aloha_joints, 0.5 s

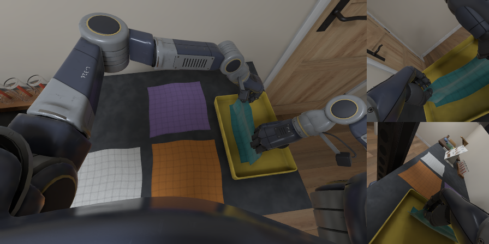R joints 90 75 -106 114 106 -75 -83, 277 -240 115, 0 0 -100, -22 97 0, 0, tips 16 45 122, 21 57 126, 4 55 125, -13 50 122, -28 52 109. L joints -6 84 -104 65 96 -38 -9, 467 -194 115, 0 0 -100, -22 97 0, 0, tips 17 -45 121, 21 -58 125, 4 -60 124, -12 -55 122, -28 -56 109. Torso joints 612. Base. Head 6 64. Camera 95 4 652, 43 5 -90, 10 -99 0
[-0.097, 1.463, -1.822, 1.130, 1.681, -0.660, -0.165, 0.00, 0.017, -0.045, 0.121, 0.021, -0.058, 0.125, 0.004, -0.060, 0.124, -0.012, -0.055, 0.122, -0.028, -0.056, 0.109, 1.569, 1.302, -1.856, 1.993, 1.849, -1.306, -1.440, 0.00, 0.016, 0.045, 0.122, 0.021, 0.057, 0.126, 0.004, 0.055, 0.125, -0.013, 0.050, 0.122, -0.028, 0.052, 0.109, 0.612, 0.000, 0.000, 0.000, 0.101, 1.120]

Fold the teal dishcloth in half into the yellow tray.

[-0.078, 1.458, -1.814, 1.143, 1.690, -0.668, -0.197, 0.00, 0.017, -0.054, 0.117, 0.021, -0.049, 0.122, 0.004, -0.056, 0.123, -0.012, -0.056, 0.122, -0.028, -0.056, 0.109, 1.569, 1.296, -1.862, 2.021, 1.831, -1.284, -1.409, 0.00, 0.017, 0.058, 0.116, 0.020, 0.045, 0.121, 0.004, 0.051, 0.123, -0.013, 0.050, 0.122, -0.027, 0.052, 0.109, 0.612, 0.000, 0.000, 0.000, 0.101, 1.119]
